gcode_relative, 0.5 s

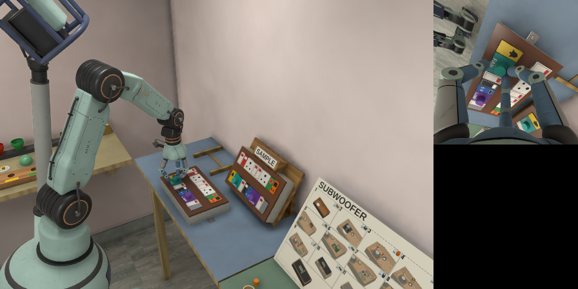R 361 203 879, 3 0 -100, 99 12 2, 27, tips 0 -40 146, 10 6 147, -11 6 147. Base. Camera 60 -991 1735, 31 80 -51, 93 -38 -2

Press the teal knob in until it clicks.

G91 G1 X-13.4 Y-2.3 Z11.1 A0.4 B1.3 C0.0 S26.6
